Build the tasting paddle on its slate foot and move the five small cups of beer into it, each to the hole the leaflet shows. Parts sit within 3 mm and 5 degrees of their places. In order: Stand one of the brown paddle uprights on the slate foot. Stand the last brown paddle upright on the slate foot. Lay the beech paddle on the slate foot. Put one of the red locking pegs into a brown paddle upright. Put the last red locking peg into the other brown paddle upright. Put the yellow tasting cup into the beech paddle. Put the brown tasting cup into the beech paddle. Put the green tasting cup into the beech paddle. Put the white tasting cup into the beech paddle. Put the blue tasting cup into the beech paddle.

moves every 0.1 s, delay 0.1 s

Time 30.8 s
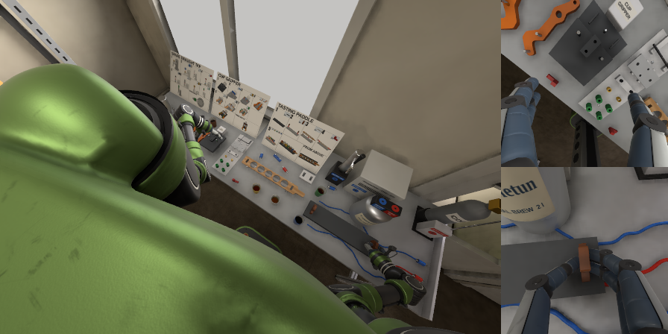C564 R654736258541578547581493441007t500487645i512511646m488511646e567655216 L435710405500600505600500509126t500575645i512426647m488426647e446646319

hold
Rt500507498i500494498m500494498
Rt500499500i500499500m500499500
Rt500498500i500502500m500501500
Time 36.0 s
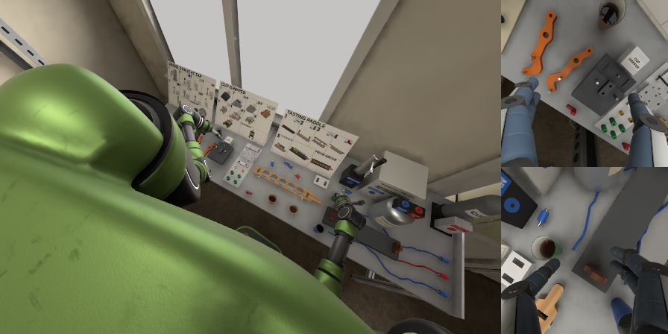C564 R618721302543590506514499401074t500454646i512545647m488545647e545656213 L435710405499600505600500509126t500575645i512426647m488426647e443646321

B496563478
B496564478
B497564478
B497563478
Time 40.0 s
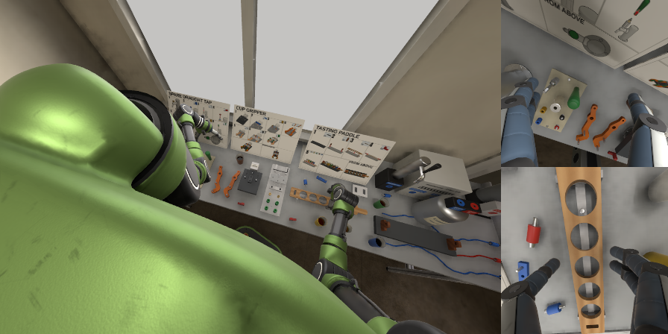C564 R611735318509600497471499404074t500454646i512545647m488545647e560655231 L435710404500600505600500509126t500575645i512426647m488426647e446646319

hold
R499508497
R498516496500501500500t500504500i500496500m500496500
R498522496t500505500i500495500
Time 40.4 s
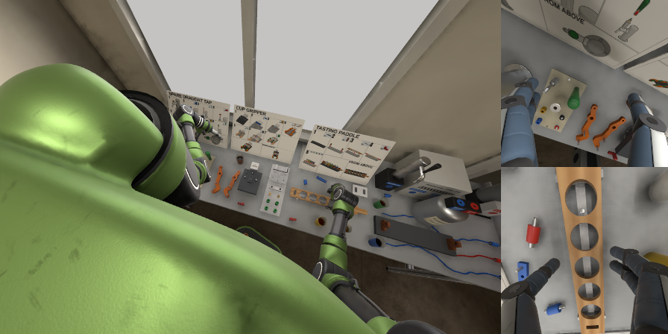C564 R611736318509600497471499404074t500454646i512545647m488545647e560655231 L435710404500600505600500509126t500575645i512426647m488426647e446646319

R499521497m500496500
R500515499t500505500i500495500m500495500
R500507499t500505500i500495500m500495500
Rt500505500i500495500m500495500
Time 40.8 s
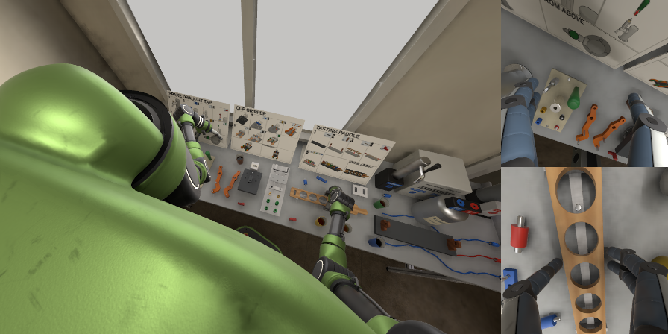C564 R610743317508600496471499404063t500460646i512540647m488540647e561654233 L435710404500600505600500509126t500575645i512426647m488426647e446646319

Rt500505500i500495500m500495500
Rt500500499i500495500m500495500
Rt500504499i500497499m500497499
Rt500514497i500490498m500490498
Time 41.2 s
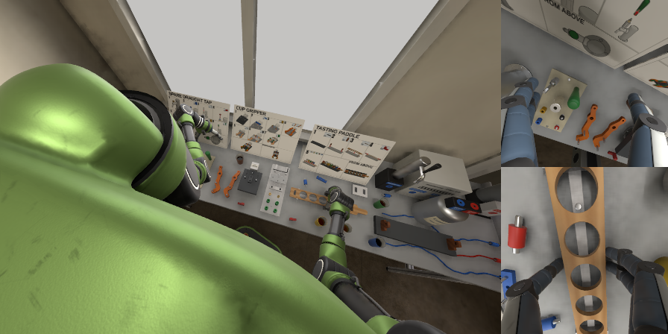C564 R610743317509600496471499404058t500462646i512536647m488536647e561654233 L435710404500600505600500509126t500575645i512426647m488426647e446646319

Rt500524495i500484497m500485497
R500494499t500526493i500482496m500482496 L505498496
R500485499t500525493i500480496m500480496 L513498491502501500500
R503472496 L525497482503502500500
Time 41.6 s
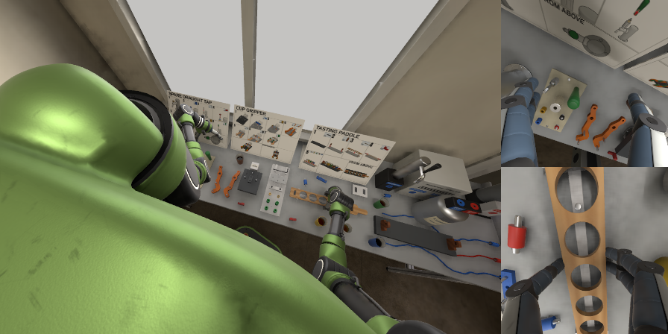C564 R610743317509600496471499404054t500464645i512536646m488536647e561654233 L435710404500600505600500509126t500575645i512426647m488426647e446646318

R508459489 L538495474505504499500
R515453480 L548494467507505499500
R521455471 L556494463508505499500
R523463469 L559494460508505499500
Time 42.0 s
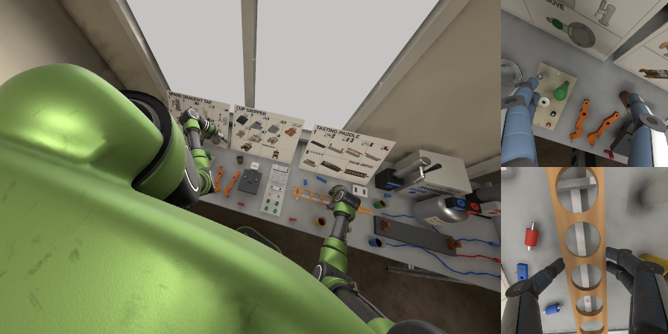C564 R613730314509600497471500404054t500465645i512536646m488536647e558655226 L448709396500599511600499505126t500575645i512426647m488426647e454653303

R520472473 L561494460508505499500
R514482481 L561494460508506499500
L561495460508506499500
L561495460508506498500
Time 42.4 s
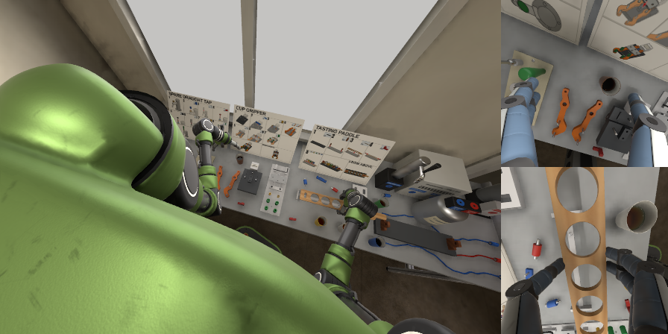C564 R619721306508600497471500404054t500465645i512536646m488536647e556656223 L468707384502598520600499498126t500575645i512426647m488426647e459656286

L560494460508506498500
R500499499 L560494459508506498500
L560494459508506498500
L560495459508506498500
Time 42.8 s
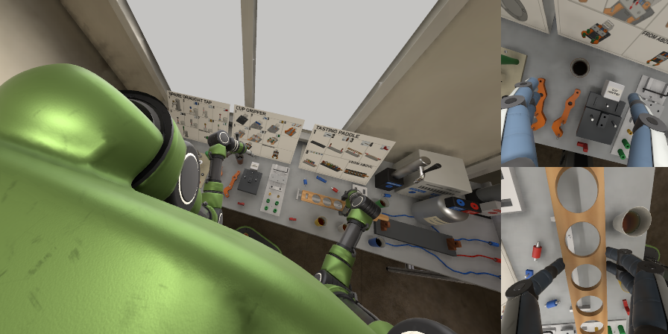C564 R620721306508600496471499404054t500465645i512536646m488536647e556656223 L488705371504596528600498492126t500575645i512426647m488426647e459656270

L560495460508506498500
L561495460508506498500
L561495460508506498500
L561494460508506498500
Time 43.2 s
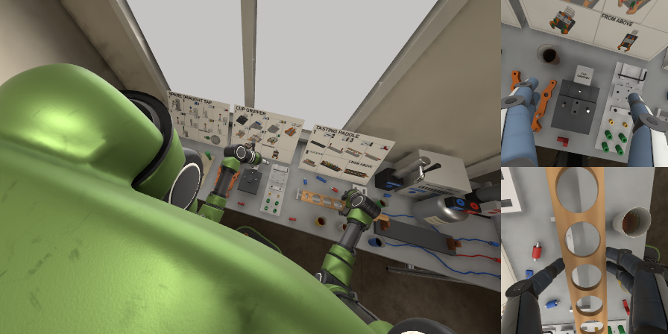C564 R620721306508600496471499404054t500465645i512536646m488536647e556656223 L508704359507593536599498485126t500575645i512426647m488426647e451654262

L560494460508506498500
L560494460508506498500
L561495460508506498500
L560495461508506498500
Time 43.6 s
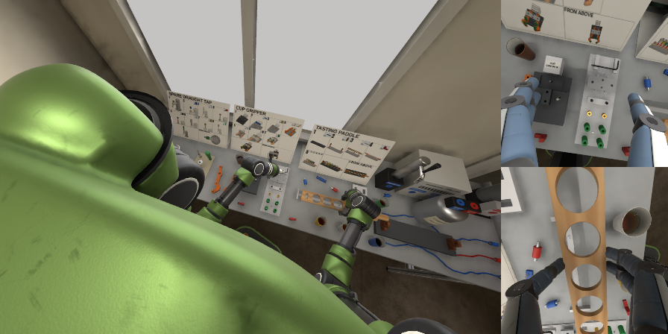C564 R620721306508600496471499404054t500465645i512536646m488536647e556656223 L526702348510590543598499479126t500575645i512426647m488426647e446654263

L557495464508506498500
L548495469506505498500
L537497475505504499500
L525497483
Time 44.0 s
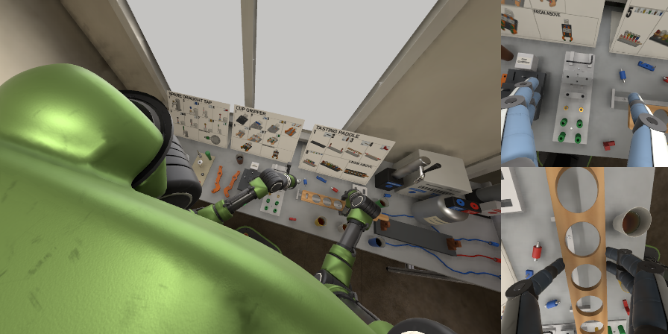C564 R620721306508600496471499404054t500465645i512536646m488536647e556656223 L546700335514585551596500473126t500575645i512426647m488426647e445655271

hold
L505499496
hold
hold
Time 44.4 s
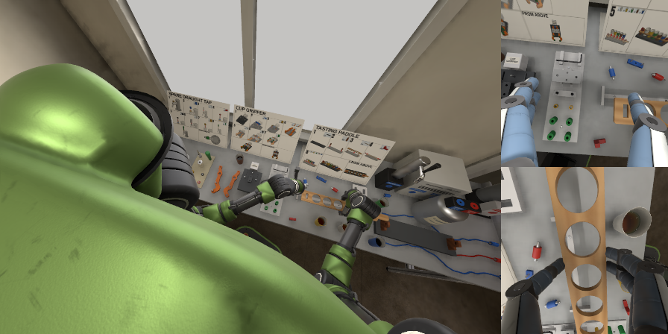C564 R620721306508600496471499404054t500465645i512536646m488536647e556656223 L551700332515584552596500472126t500575645i512426647m488426647e447655273

hold
hold
hold
L499499499
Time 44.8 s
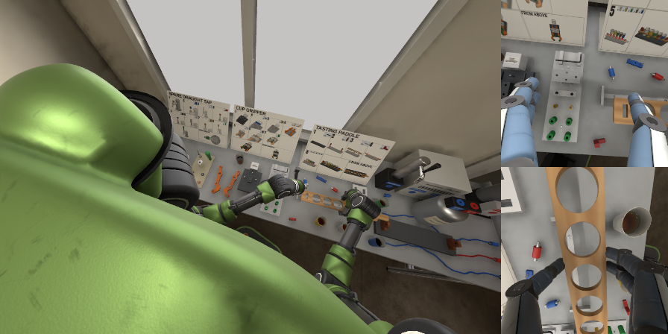C564 R620721306508600496471499404054t500465645i512536646m488536647e556656223 L551700332515584552596500471126t500575645i512426647m488426647e447655273

hold
hold
B500498500
L499499499 B502492500
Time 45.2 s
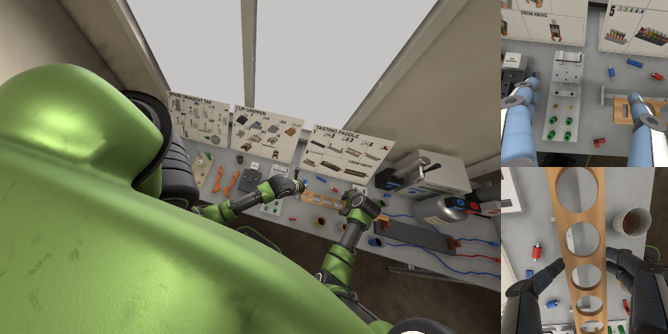C564 R620721306508600496471499404054t500465645i512536646m488536647e557656223 L551700332515584552596500471126t500575645i512426647m488426647e447655273

B504483500
B506475499
B508467499
B511459499
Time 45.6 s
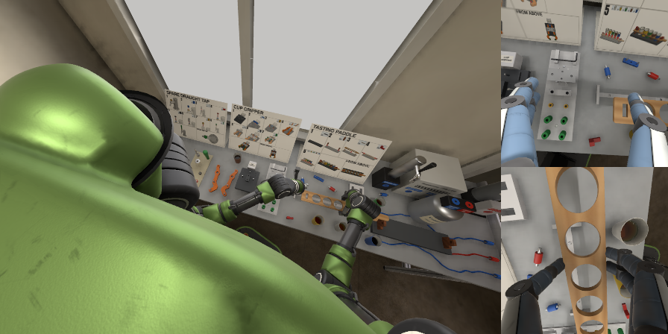C564 R621720305509600496471499404054t500465645i512536646m488536647e560656222 L552700332516584552596500471126t500575645i512426647m488426647e451655272

B512452499
B513447499
B514442499
B515438498
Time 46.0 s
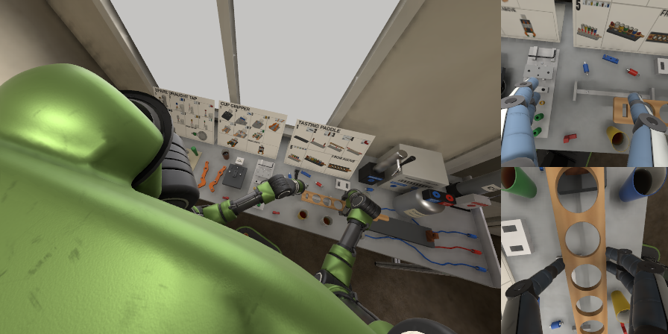C564 R620721306509600496471499404054t500465645i512536646m488536647e560656222 L551700332515584552596500471126t500575645i512426647m488426647e450655271

B515436498
B516435498
B516435498
B516436499
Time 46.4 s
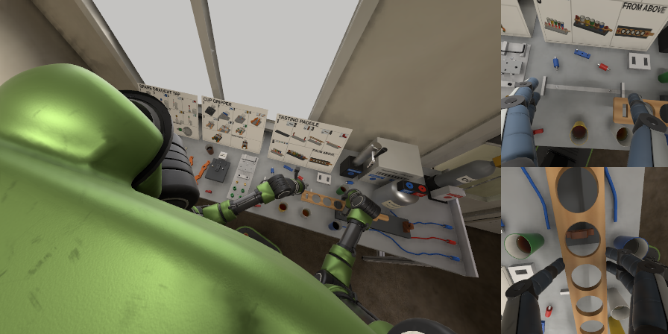C564 R620721306508600497471499404054t500465645i512536646m488536647e560656222 L551700332515584552596500471126t500575645i512426647m488426647e450655272

B515438499
B514442499
B513446498
B512452499
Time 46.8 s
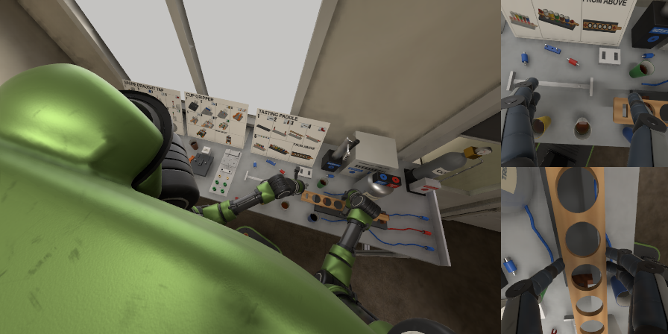C564 R619721306508600497471499404054t500465645i512536646m488536647e558656222 L550700332515584552596501472126t500575645i512426647m488426647e448655272

B510458499
B509465499
B507473499
B504482500
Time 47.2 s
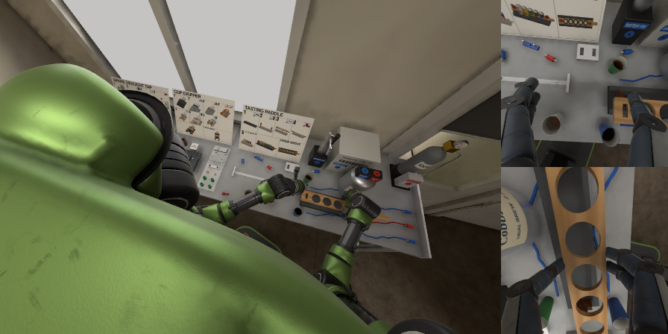C564 R619721306508600497471499404054t500465645i512536646m488536647e556656223 L550700332515584552596501472126t500575645i512426647m488426647e446655273

B502491500
hold
hold
hold
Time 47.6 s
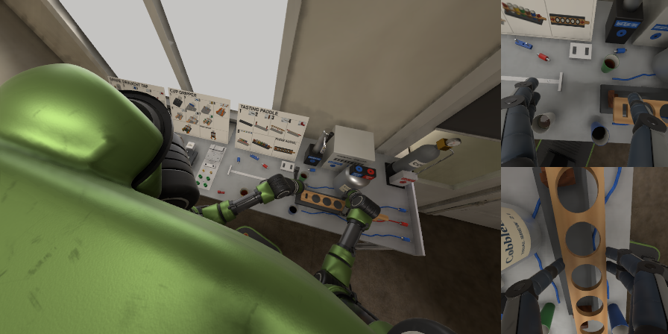C564 R619721306508600497471499404054t500465645i512536646m488536647e555656224 L550700332515584552596500472126t500575645i512426647m488426647e445655273

hold
hold
hold
hold
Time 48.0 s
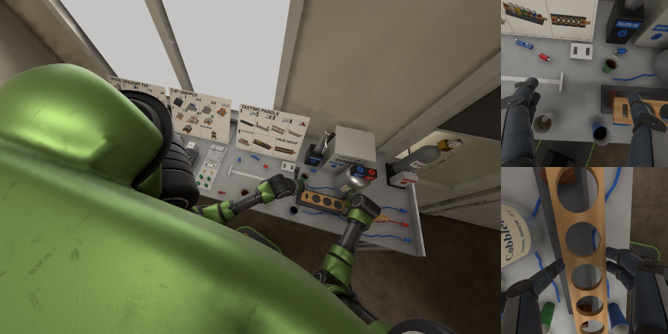C564 R620721306508600496471499404054t500465645i512536646m488536647e556656223 L551700332515584552596500471126t500575645i512426647m488426647e447655273

hold
hold
R501497506 L506504498
R503495512500499500500 L514508496
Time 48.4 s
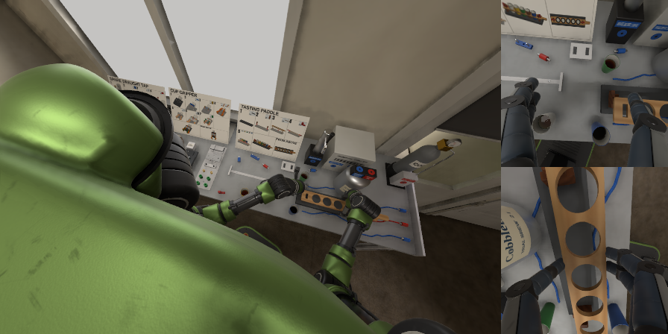C564 R620721306508600496471499404054t500465645i512536646m488536647e556656223 L551700332515584552596500471126t500575645i512426647m488426647e447655273

R505496516 L524514493
R505499516500498500500 L530518491500499500500
R503505511 L529517491
R501508506 L523513492
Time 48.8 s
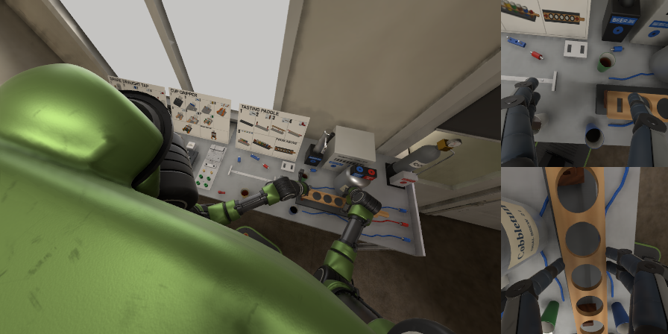C564 R621720311508600496472499404054t500465645i512536646m488536647e559655228 L559705330515584552596501472126t500575645i512426647m488426647e453656276

R499508501 L513508495500500499500
hold
hold
hold
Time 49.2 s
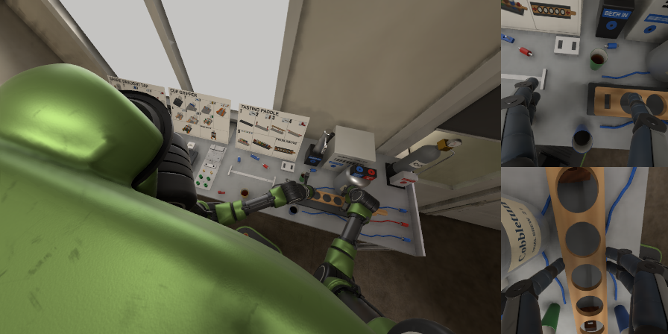C564 R621723312508600496472499404054t500465645i512536646m488536647e560655228 L563708329515584552596500472126t500575645i512426647m488426647e456656277

hold
R498503502t500523494i500479495m500480495
R497506504
R497509504
